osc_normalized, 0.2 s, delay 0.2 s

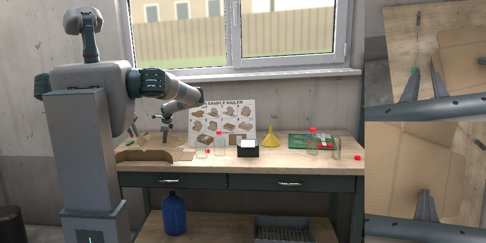R 778 -54 17, 30 24 -92, 95 1 31, 0. L 774 154 62, 33 -14 -93, -4 -99 14, 28. Base. Camera -1142 -631 690, 94 22 -26, 20 -98 -8

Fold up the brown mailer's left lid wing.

[0.003, -0.004, -0.003, 0.000, 0.000, 0.000, 1.00, -0.013, -0.149, -0.024, 0.000, -0.004, 0.004, 0.91, 0.000, 0.000, -0.001]
